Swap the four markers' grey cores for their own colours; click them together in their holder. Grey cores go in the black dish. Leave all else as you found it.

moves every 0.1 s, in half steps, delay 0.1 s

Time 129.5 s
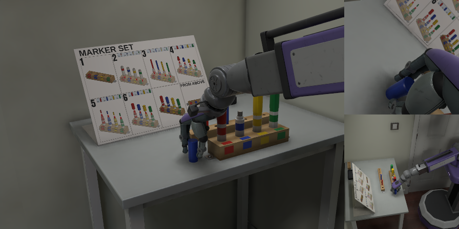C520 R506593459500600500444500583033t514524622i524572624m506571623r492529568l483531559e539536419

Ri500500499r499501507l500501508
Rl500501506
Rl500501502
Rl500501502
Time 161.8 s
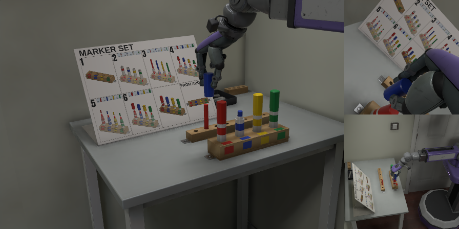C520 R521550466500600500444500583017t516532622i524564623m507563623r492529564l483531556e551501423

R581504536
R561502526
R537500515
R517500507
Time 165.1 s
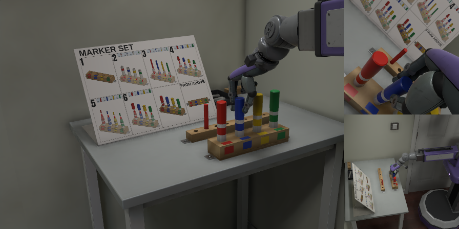C520 R539571474499600501444499583015t516532621i526564623m507561622r492529564l483531556e566518429

R498516499
R501508498
R501498498
R500490500
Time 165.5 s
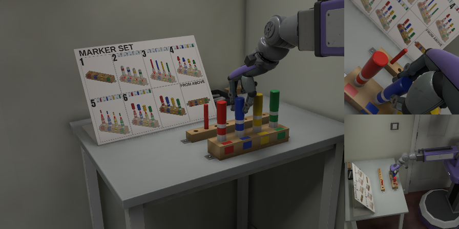C520 R539571474500600501444499583015t516532622i526564623m507561622r492529564l483531556e566517429

R498484499
R501480498t504532484i495483495m498485493l501500500
R501486498t503525489i495487496m498489495
hold
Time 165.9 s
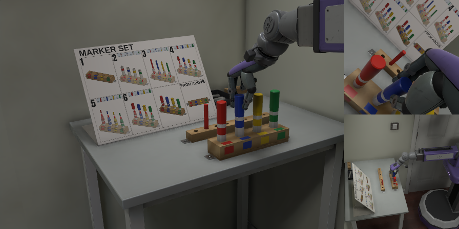C520 R539568474500600500444500583015t516532622i526564623m506561622r492529564l483531556e566515429

hold
Ri497485496
hold
hold
R503504499
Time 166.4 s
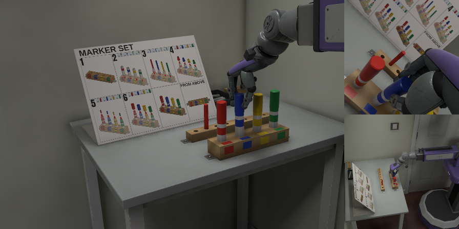C520 R539568474500600500444500583015t516532622i525565623m505561622r492529564l483531556e566515429

R503512499t501525489
R501516498
R500512500t501522491i497486497m500490496
R500508500t500510497i499494499m500495498r500500499
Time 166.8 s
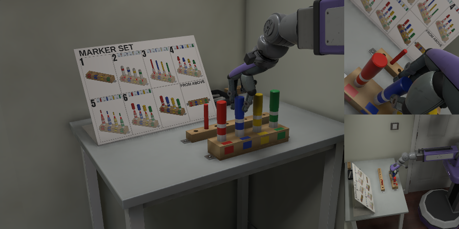C520 R539570474500600500444500583015t515532622i525565623m505561622r492529564l483531556e566516429

Rt501500500i500501500m500501500r500500499
R503502499t501500500r499500500
Ri500501500m500501500r499500500
Rt500500499i500501500m500501500r500500499
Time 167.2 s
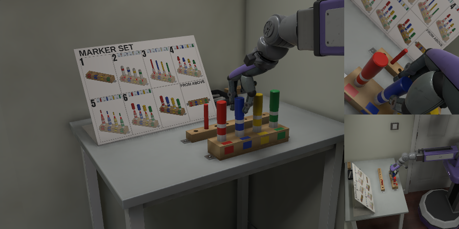C520 R539570474500600500444500583019t516530622i525567623m505562622r492529564l483531556e566517429

Rt500499499i500502499m500502500r500500499
Rt500494499i499506499m500506500r500500502l500500502
Rt499490500i499508499m501512500r500501507l500499505
Rt499492500i499506500m501509500r500501506l500500506
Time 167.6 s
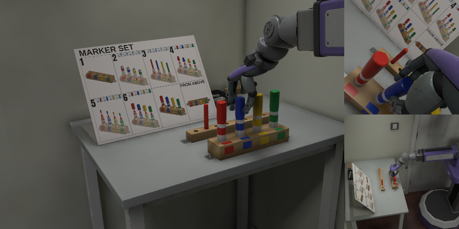C520 R539571474500600500444500583027t516527621i525571623m505567622r492529565l483531557e566517429

Rt500496501i499502501m501504501l500501509
R501492498i500499501r499501503l499502509
R501482498r499501503
R500472500500510500500t500501500r499501503l500500504
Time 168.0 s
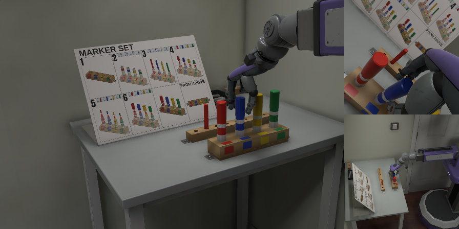C520 R539570474500600500444500583038t515521622i524574623m506574623r492530573l482532567e566517429

R502466501500522500500r500501503l501501503
R500462500500530500500
R500462500500536500500r500500502
R500462500500540500500l500500501
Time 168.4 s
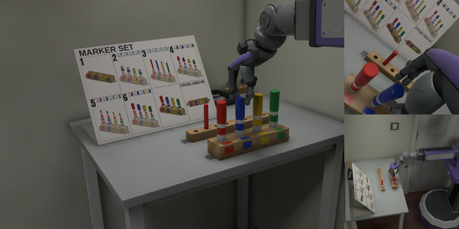C520 R539563474500600500458500591037t515521622i524574623m506573623r492532577l482532570e563512427

R496462498500540500500
R488470493500540500500
R477480488500542500500
R470492484500542500500
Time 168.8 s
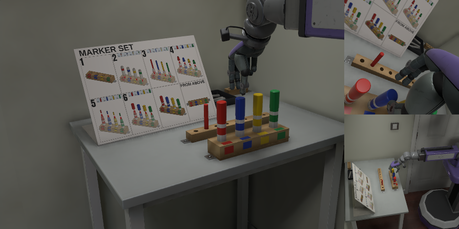C520 R537556473500600500485500599037t515521622i524574623m506573623r491531578l481532570e557506424

R468500483500540500500
R468502483500540500500
R468502483500540500500
R472502485500536500500
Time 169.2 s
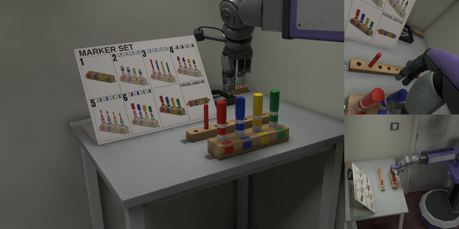C520 R530556470500600500515500599037t515521622i524574623m506573623r491531578l481532570e545506421

R477502488500530500500
R486502493500520500500
hold
hold
